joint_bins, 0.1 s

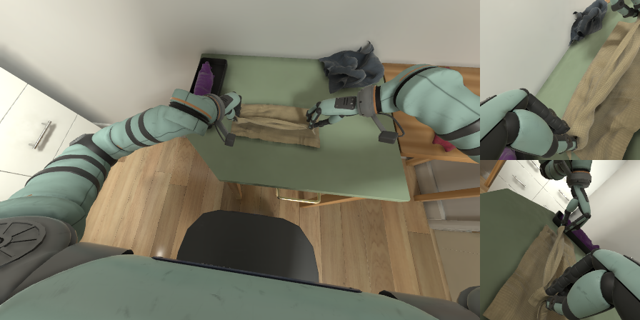R joints 50 68 -34 117 115 -63 -15, 475 -151 804, 3 18 -98, 21 96 18, 0, tips 11 34 104, 18 44 106, 4 45 105. L joints 53 43 -42 134 57 -105 85, 483 74 801, 16 -6 -98, -91 37 -17, 0, tips 13 -32 105, 17 -43 106, 3 -39 106. Torso joints 128. Base. Camera 207 9 1203, 33 8 -94, 13 -99 -4

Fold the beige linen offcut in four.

125 128 128 130 125 130 127 0 128 128 128 128 128 128 128 128 128 126 128 127 129 125 129 128 1 128 128 128 128 128 128 128 128 128 128 128 128 128
